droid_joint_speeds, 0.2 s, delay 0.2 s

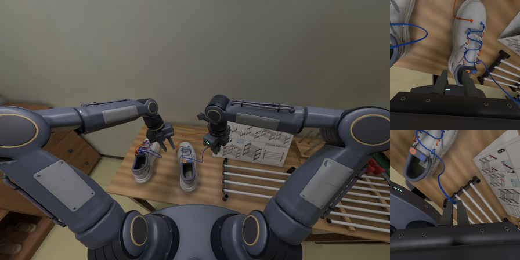R joints 18 33 67 107 -43 88 19, 358 -94 1052, -6 -10 -99, 72 -70 3, 8. L joints 17 27 35 103 -16 68 39, 400 124 1010, -19 -28 -94, 24 -94 23, 30. Torso joints 526. Base. Head 0 49. Camera 51 0 1537, 66 0 -75, 0 -100 0

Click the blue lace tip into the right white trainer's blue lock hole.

[-0.11, 0.05, 0.00, 0.06, -0.03, -0.22, 0.53, 1.00, 0.19, -0.10, 0.18, 0.13, -0.05, -0.08, -0.70, 0.73, 0.005, 0.000, 0.000, 0.00, 0.00, 0.00]
